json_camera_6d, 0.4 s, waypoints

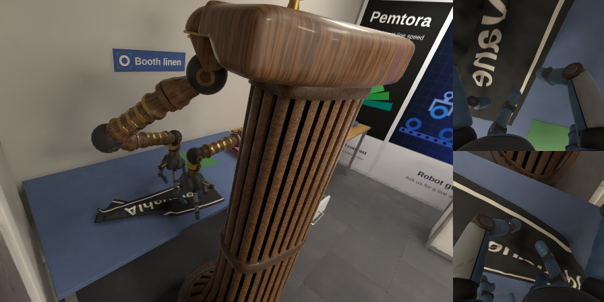R -189 269 1244, -13 87 47, -94 4 -34, 45, tips 0 -32 179, 146 0 157, 0 32 179, -146 0 158. L -319 174 1365, -14 88 46, -94 3 -34, 46, tips 0 33 179, 146 0 157, 0 -33 178, -146 0 157. Base. Camera 1703, 14 -87 -47
{"right": {"position": [-0.189, 0.269, 1.244], "rotation": [0.314, 0.485, -0.816, -0.941, 0.044, -0.336], "gripper": 0.045, "thumb": [0.000, -0.032, 0.179], "index": [0.146, 0.000, 0.157], "middle": [0.000, 0.032, 0.179], "ring": [-0.146, 0.000, 0.158]}, "left": {"position": [-0.319, 0.174, 1.365], "rotation": [0.311, 0.481, -0.820, -0.940, 0.026, -0.341], "gripper": 0.046, "thumb": [0.000, 0.033, 0.179], "index": [0.146, 0.000, 0.157], "middle": [0.000, -0.033, 0.178], "ring": [-0.146, 0.000, 0.157]}, "base": [0.000, 0.000, 0.000]}

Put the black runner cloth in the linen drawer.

{"right": {"position": [-0.202, 0.277, 1.246], "rotation": [0.306, 0.486, -0.819, -0.942, 0.028, -0.335], "gripper": 0.045, "thumb": [0.000, -0.032, 0.179], "index": [0.146, 0.000, 0.157], "middle": [0.000, 0.032, 0.179], "ring": [-0.146, 0.000, 0.158]}, "left": {"position": [-0.317, 0.191, 1.372], "rotation": [0.311, 0.485, -0.817, -0.940, 0.027, -0.341], "gripper": 0.046, "thumb": [0.000, 0.034, 0.179], "index": [0.146, 0.000, 0.158], "middle": [0.000, -0.034, 0.179], "ring": [-0.146, 0.000, 0.158]}, "base": [0.000, 0.000, 0.000]}
